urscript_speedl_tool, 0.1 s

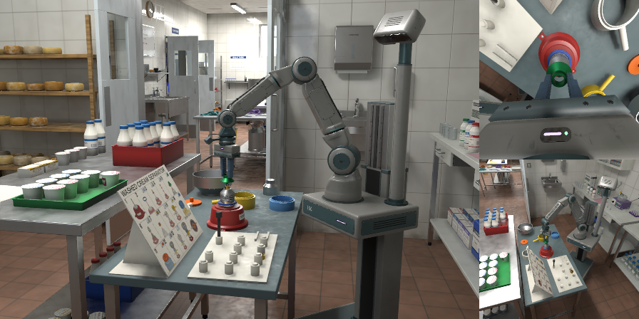R -50 398 1842, 0 100 0, -66 0 75, 30. Base. Camera 609, 0 18 98, 100 0 0

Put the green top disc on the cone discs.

speedl(in_tool([0.001, 0.001, 0.076, 0.00, 0.00, 0.00]), a=5)
rq_move(198)
set_base([0.000, 0.000, 0.00])
